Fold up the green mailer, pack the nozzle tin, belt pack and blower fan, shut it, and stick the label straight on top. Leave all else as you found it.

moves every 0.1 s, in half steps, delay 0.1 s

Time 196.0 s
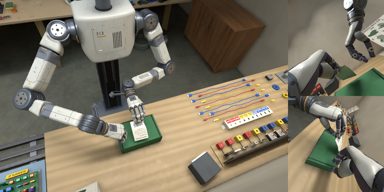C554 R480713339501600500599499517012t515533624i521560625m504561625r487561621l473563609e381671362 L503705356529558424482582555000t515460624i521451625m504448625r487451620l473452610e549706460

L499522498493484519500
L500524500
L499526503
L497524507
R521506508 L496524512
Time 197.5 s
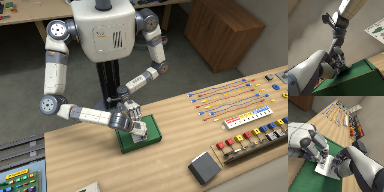C554 R507724349500600500599500517012t515533624i521560625m504561625r487561621l473563609e405679362 L501723363531550419471586542000t515460624i521451625m504448625r487451621l473452610e543709465

R498516501 L501504497t501500500i500499500m500500501
R498526501 L501496494t500502500i500498501m500498500r500499500l500498500
R500528500e501504502 L503492493t500504500i500495501m500495500r500496500l500495500
R500528500 L501490494t500508499i500485502m500489500r499489500l499489500
R497528499t500504499i500498499 L501494494t500509499i500485501r500488500l500486500
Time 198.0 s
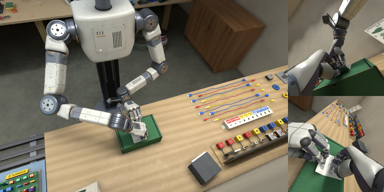C554 R507726349501600500599499517013t516532624i521560625m504561625r487561621l473563609e405679362 L501723362531549419472587541003t514466625i520450626m504445625r487448621l473448609e543709465

Rt500510497i499495498m500498499 Lt501507498i500492499m500494500
R497528499501500502500t501516495i499492497m500496498 L502500496i501494499l500493500
Rt501516495m500496499 L500498500i501497499
Ri500496499 L497498507l500498500
Rt500511497 L496498512t502498500
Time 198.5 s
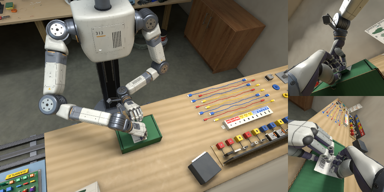C554 R506727349500600500599500517002t517538622i520553623m504557623r487561621l473563609e405679362 L501723362532549419472587541023t514475624i521437626m504437625r487437621l472435610e543709464

Rt499505499i500502501m500502501r500494500l500494500 L495496518t503496500
Rt498499501i500504502m500503502 L491494520
L490494521t504495500
L488494519t503494499
Rm500503501 L490494521t503493499
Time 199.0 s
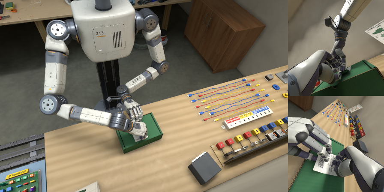C554 R507727349501600500599499517000t519539622i520553623m504556623r487556621l473558609e405679362 L501722365532549419472587541023t514475625i521437626m504437625r487437621l473434609e543710467

L488494519
Lt503493498
L495498508t500497499
Ri500504501
Rt496498501m500502501 Lt498502501
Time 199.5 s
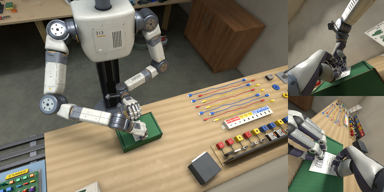C554 R507727349501600500599499517001t520539622i520553623m504557624r487555621l473557609e405679362 L499721368531549418472587541016t517468623i521437626m504437625r487437621l473434609e542710469

hold
Rt496499501
L503502493
L505504492
hold
hold
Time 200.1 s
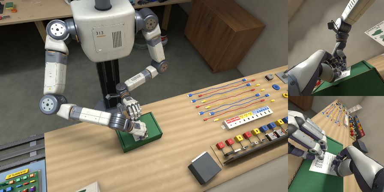C554 R507727349501600500599499517001t520540622i520554623m504558624r487555621l473557609e405679362 L499722368531549419472587541018t515470624i521437626m504437625r487437621l473434609e542710468

hold
R502510503499492503500t496498501r500501500 L518484536510502496500e532488527
R506500506499486503500t496495501i501505501m500503501r500503501l500503500 L538470571518502491500t500505500i500494500m500494500r500494500l500494500e560474557
R511500498t496492502i501507502m500504501r500507501l500507500 L570468577519502493500t500517500i500482500m500484500r500482500l500484500e583458568
R513502487t497491502i501508502m500505501r500508500l500507500 L592478553513502494500t500529500i500472500m500471500r501474501l499477499e589448555
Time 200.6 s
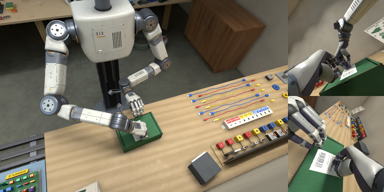C554 R508727350500600500597500523007t517537623i521558624m504560624r487558622l473560609e406679361 L506718378532555423476584549030t515475625i521430626m504431625r487430621l473428610e552706477

R506508484t498493502l500506500 L613488528t500534499i500465499m500464500r501471502l499474496e596436543
R502512492t498494501i500506501 L617496513503500498500t500527498i500474498m500472499r500474500l500481495e590432533
R490514514t498495501 L622498506t500516498m500485499r500483499l501488495e585426529
R482514535500500500500t497494501 L621498504501498502500r500491498l500492496e576424527
R474514552i500503501m499501501 L621498504
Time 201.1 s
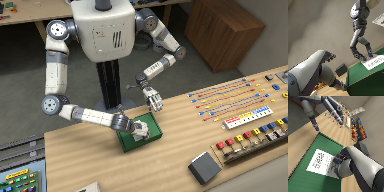C554 R509726350500600500597500523015t514533624i521564625m504563625r487564621l473566609e407679361 L531716382533557424477582552096t515512623i521395625m504394625r487395622l473400605e570692484

R473514558t501494501 L613498507501500502500
R471514559t503495501 L574498505
R473512555t504497501 L532498501
R471512556t504498501i500500501m501500500
R474510552t505499501i500499500
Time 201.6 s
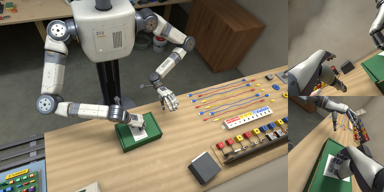C554 R503727362501600499597499523022t512528624i521565626m503564625r487564621l473566609e399681364 L550715383532558425476582553096t515512623i521395625m504394625r488393621l472396602e582677489

R482502535t505500501
R489488516t504494500i500505499m500506500r500506500l500506500 L500502500
R485458495t503481499i500519499m500516500r500515500l500516500
R471432480t499473499i500528500m500529500r500524501l498524499
R443436463t498467498i500534499m500535500r500534500l499527496
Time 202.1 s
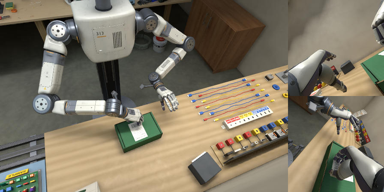C554 R498720366500600500597500523053t518512625i521581626m504579626r487578622l472581610e393680364 L550715383532558425476582552096t515512623i521395625m504394625r488393621l472396602e582678489

R422458452i500525498m500527499r500527500l500520494
R410472443t499486498i500513498m500515499r500518499
R410474443l500507496
R411474445
R410474443
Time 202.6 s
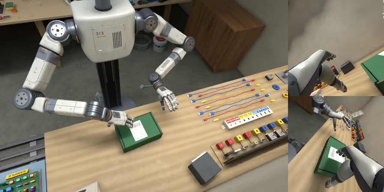C554 R477712354500600500597500523096t515488623i521606624m504606625r487607622l472603603e375671364 L550715383532558425477582553096t515512623i521395625m504394625r488393621l472396602e582678489

R410476443
R415478447l500501500
R443486465
R477494486
hold
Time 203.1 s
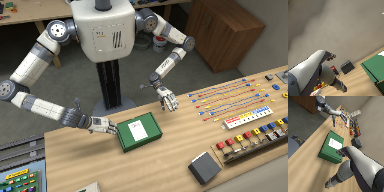C554 R461707344501600500597499523096t515487623i521606624m504606625r487607622l472605602e364665368 L549715383532557425477582553096t515512623i521395625m504394625r488393621l472396602e582678489

hold
hold
hold
hold
L497500502
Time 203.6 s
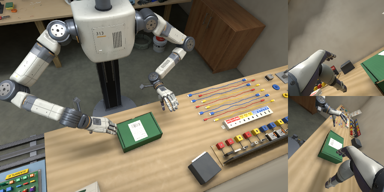C554 R461707344500600500597500523096t515487623i521606624m504606625r487607622l472605602e364665368 L550715383532558425477582553096t515512623i521395625m504394625r488393621l472396602e582678489

hold
hold
hold
hold
hold
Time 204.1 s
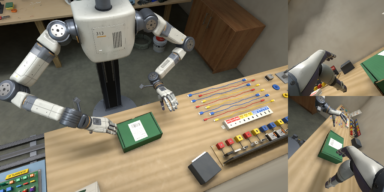C554 R461707344500600500597500523096t515487623i521606624m504606625r487607622l472605602e364665368 L549715383532558425477582553096t515512623i521395625m504394625r488393621l472396602e582678489

hold
hold
hold
hold
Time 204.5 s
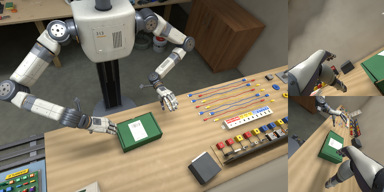C554 R461707344500600500597500523096t515487623i521606624m504606625r487607622l472605602e364665368 L549715383532558425476582553096t515512623i521395625m504394625r488393621l472396602e582678489

hold
hold
hold
hold
hold
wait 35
done
